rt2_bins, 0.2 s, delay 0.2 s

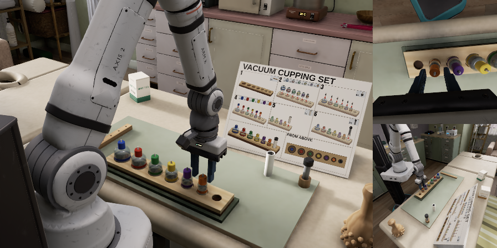R 391 -189 105, 0 0 -100, 36 93 0, 37. Base. Camera -394 -309 698, 86 18 -48, 21 -98 1

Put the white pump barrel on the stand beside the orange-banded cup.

0 141 114 134 128 128 128 159 128 128 128
